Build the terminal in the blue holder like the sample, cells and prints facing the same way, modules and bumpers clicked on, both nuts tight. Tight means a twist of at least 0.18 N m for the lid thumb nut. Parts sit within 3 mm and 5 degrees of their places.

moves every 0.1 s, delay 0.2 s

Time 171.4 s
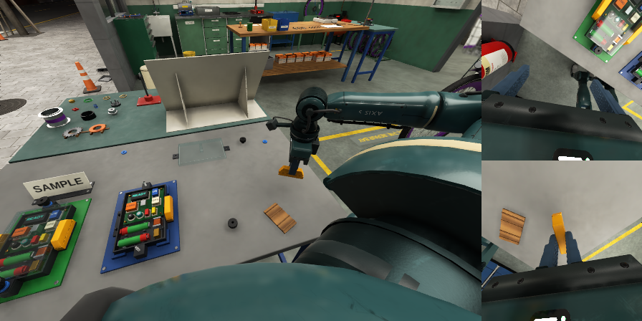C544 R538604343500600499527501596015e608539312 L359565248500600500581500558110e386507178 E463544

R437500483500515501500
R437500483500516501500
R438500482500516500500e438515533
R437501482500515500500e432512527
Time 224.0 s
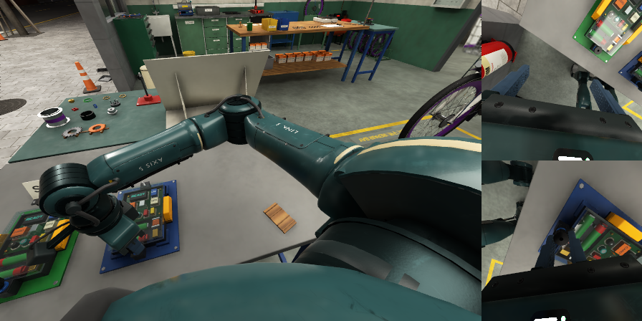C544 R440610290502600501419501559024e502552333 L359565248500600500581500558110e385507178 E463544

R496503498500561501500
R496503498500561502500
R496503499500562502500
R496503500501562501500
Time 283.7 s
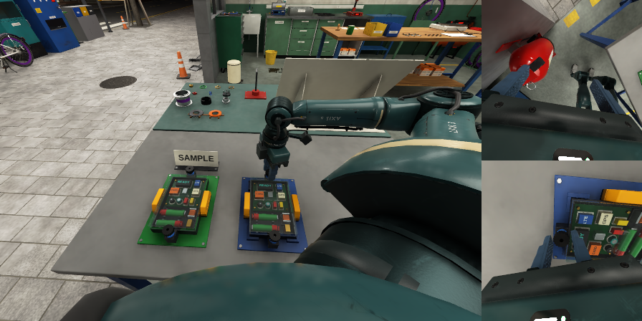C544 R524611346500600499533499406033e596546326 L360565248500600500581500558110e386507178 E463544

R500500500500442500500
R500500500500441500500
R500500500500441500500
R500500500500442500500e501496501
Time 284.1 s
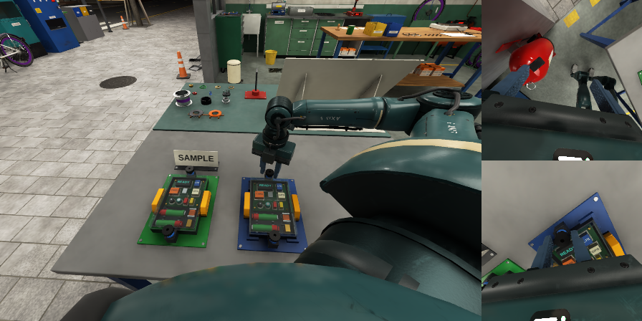C544 R524611346500600499593499464033e596546326 L359565248500600500581500558110e386507178 E463544

R500500500500442500500
R500499500500441500500
R500500500500442501500
R500500500500442501500
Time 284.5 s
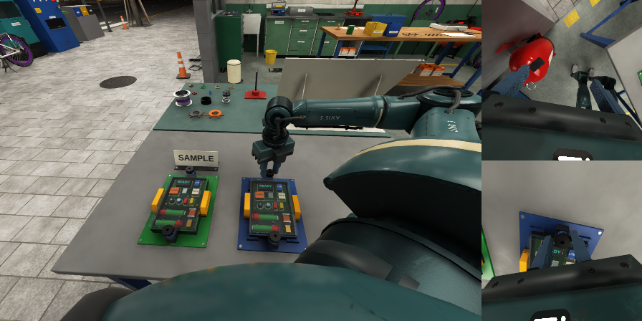C544 R524611347501600499588500548033e596546326 L359565248500600500581500558110e386507178 E463544

R500500500500441500500
R500499500500441500500
R500500500500442500500
R500500500500453500467
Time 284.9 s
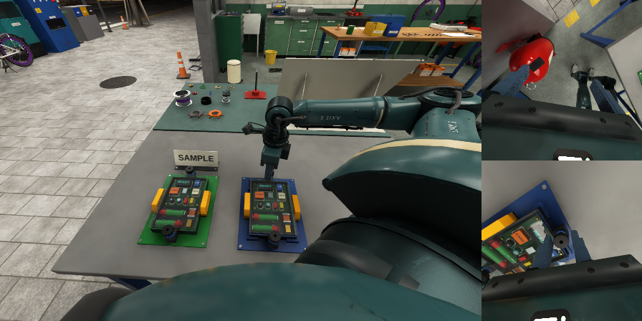C544 R524611346500600499521501598033e596546326 L359565248500600500581500558110e386507178 E463544

R500500500500475500500
hold
hold
R500500500500511500500
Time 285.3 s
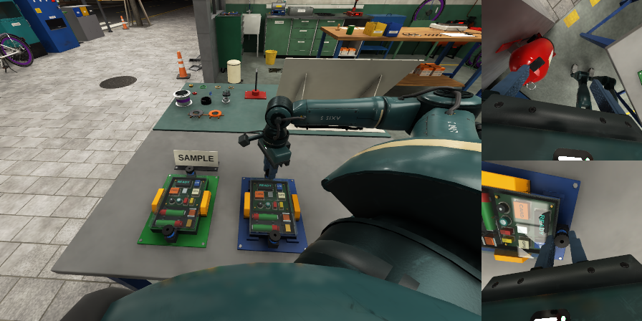C544 R524611346500600499467501594025e596546326 L359565248500600500581500558110e386507178 E463544

R500500500500533500500
R500501500500550500500
R500501500500556500500
R500501500500556500500
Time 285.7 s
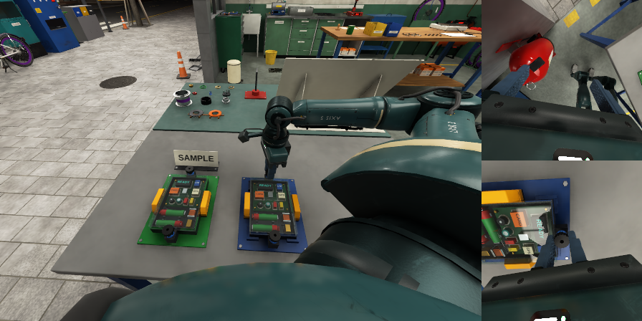C544 R524611346500600499498501600025e596546326 L359565248500600500581500558110e386507178 E463544

R500501500500556500500e500497501
R500501500500556500500
R500501499500556500500
R500501499500557500500
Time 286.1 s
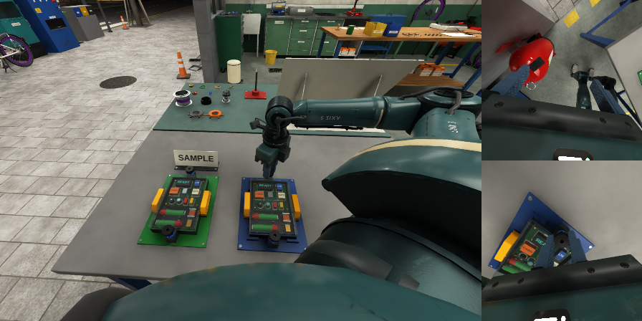C544 R524611347500600499572500569025e596546326 L359565248500600500581500558110e386507178 E463544

R500502499500557500500
R500502499500557500500
R499502499500556500500
R499502499500556500500
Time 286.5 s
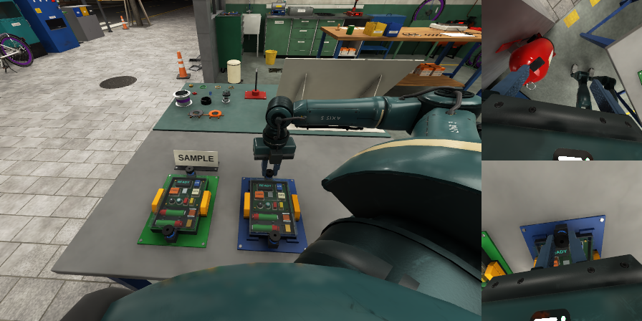C544 R524611347500600499600500493025e596546326 L359565248500600500581500558110e386507178 E463544

R499502499500557500500
R499502500499547500500
R499502500499526500500
hold
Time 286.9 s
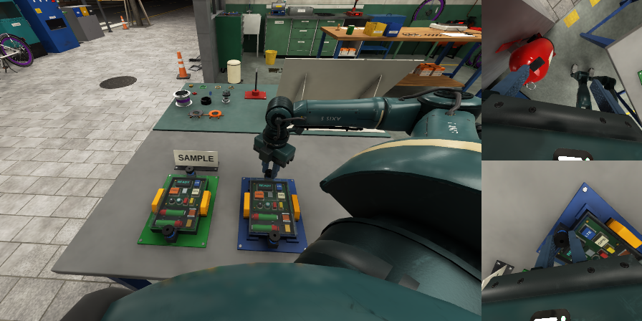C544 R524611346500600500564499423025e596546326 L359565248500600500581500558110e386507178 E463544

hold
R499502501500500500510
hold
hold
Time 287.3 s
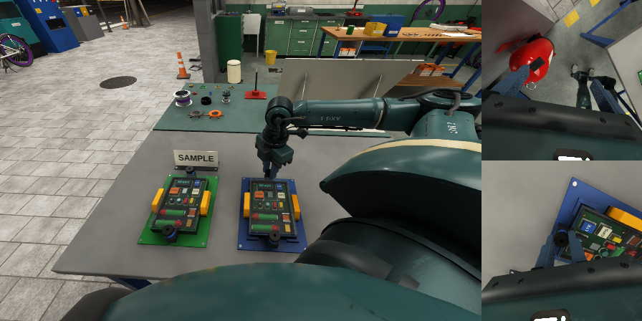C544 R524611346500600499552499415025e596546326 L359565248500600500581500558110e386507178 E463544

hold
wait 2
R501501499500500500466
hold
hold
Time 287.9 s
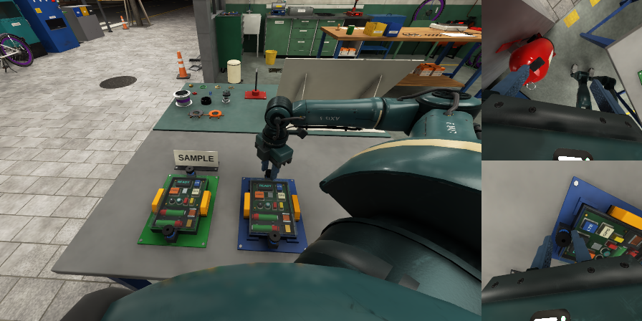C544 R524611347500600499552499415034e596547326 L359565248500600500581500558110e386507178 E463544

hold
hold
hold
R500501501500506500500
R500501500500519500500
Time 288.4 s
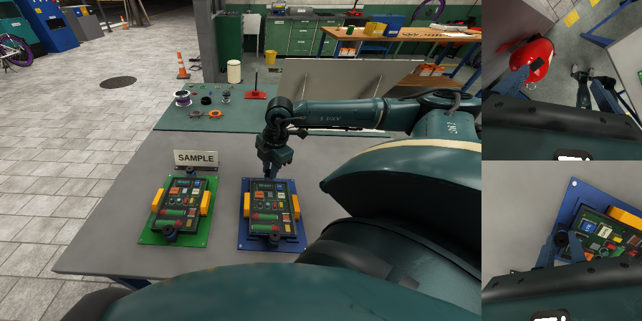C544 R524611346500600499552499414025e596546326 L359565248500600500581500558110e386507178 E463544

R500501500500531500500
R499501500500536500500
R499501500500531500500
R499501500500517500500
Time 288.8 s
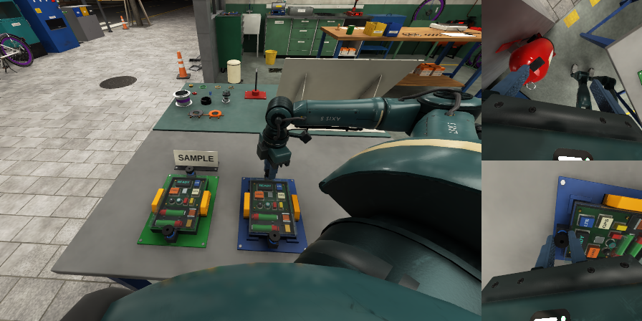C544 R525611346500600499524499403024e596547326 L359565248500600500581500558110e386507178 E463544

hold
hold
R499501500500502500510
hold
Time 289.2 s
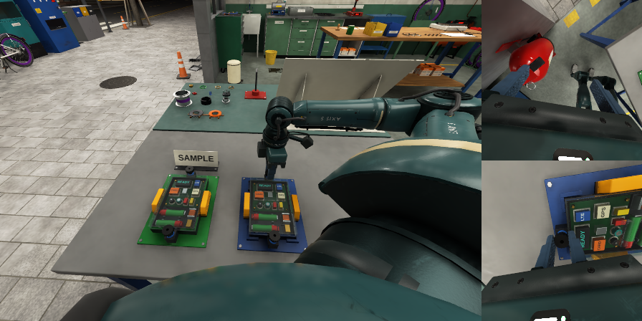C544 R525611346500600499504499400024e596547326 L359565248500600500581500558110e386507178 E463544

hold
hold
hold
hold
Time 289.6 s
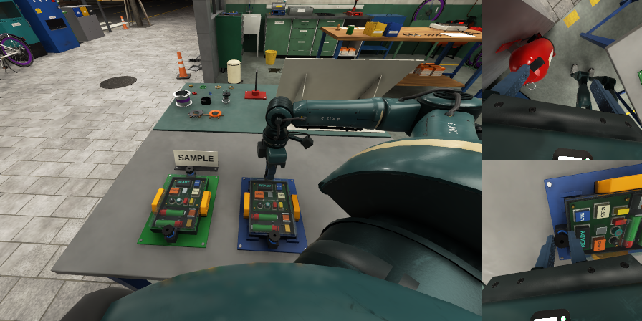C544 R525611346500600499504499400024e596547326 L359565248500600500581500558110e386507178 E463544

hold
hold
R500493499
R500482500500498500500
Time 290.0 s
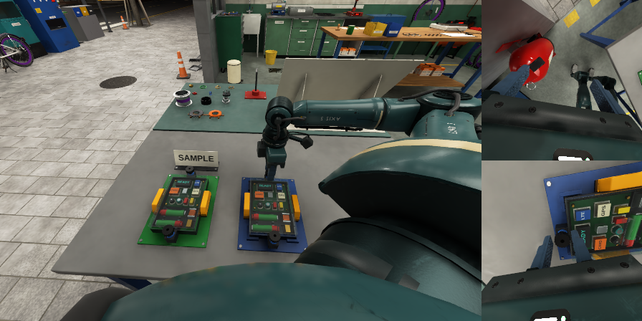C544 R524611346500600499502499400034e596547326 L359565248500600500581500558110e386507178 E463544

R503465502501488500500
R507453505500477500536
R519453513500470500500
R532461523500466500500
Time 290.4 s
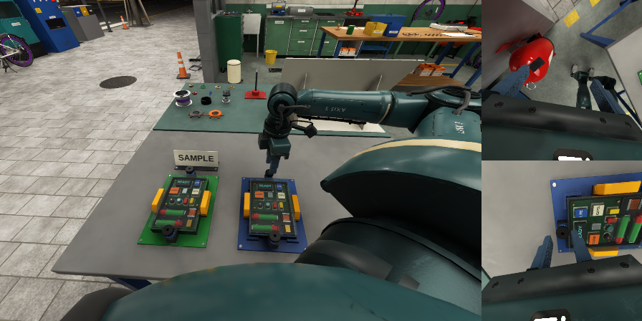C544 R525601347500600500514500401034e597545325 L359565248500600500581500558110e386507178 E463544

R543475531500465499500
R546489534500466499500
R543497532500469499500
R537500527501473500500
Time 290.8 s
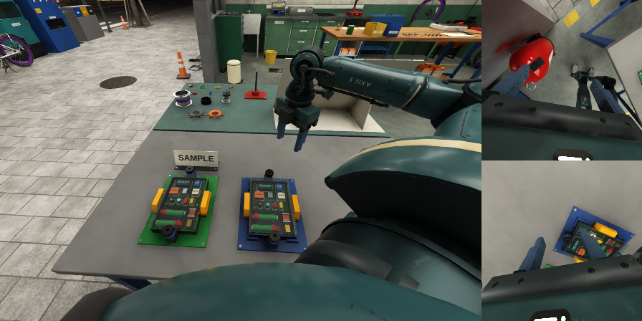C544 R540586358501600499559499419067e602541320 L359565248500600500581500558110e386507178 E463544

R527500519501481500500
R517500511501489499500
R507500506500494499500
hold
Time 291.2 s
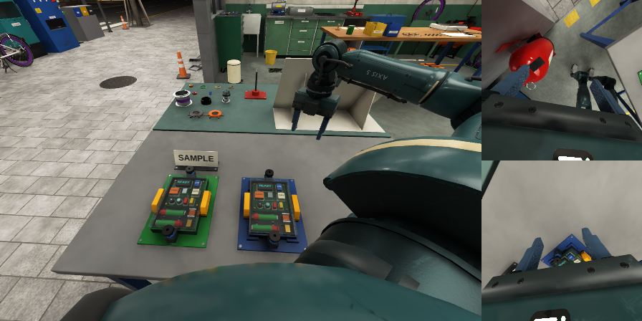C544 R554586367501600500583499444070e606539315 L359565248500600500581500558110e386507178 E463544

hold
hold
hold
hold
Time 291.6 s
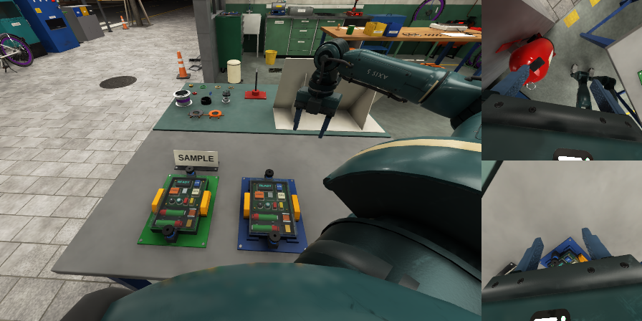C544 R555586368501600500585499447070e606539315 L359565248500600500581500558110e386507178 E463544

hold
hold
hold
hold
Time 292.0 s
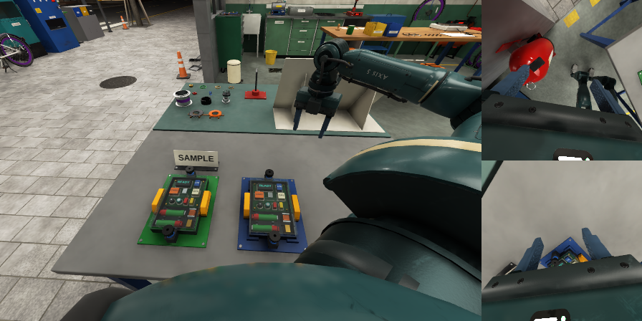C544 R555586368501600500584499447070e606539315 L359565248500600500581500558110e386507178 E463544

hold
hold
hold
hold
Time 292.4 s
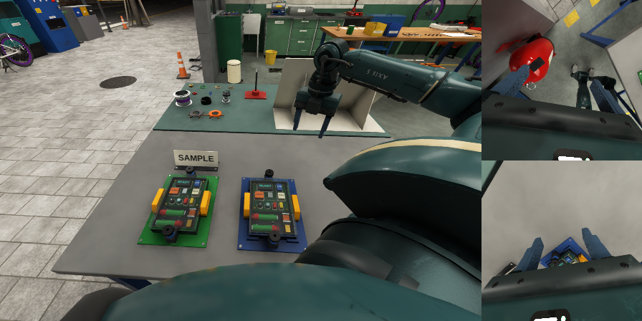C544 R555586368501600500584499447070e606539315 L359565248500600500581500558110e386507178 E463544

done
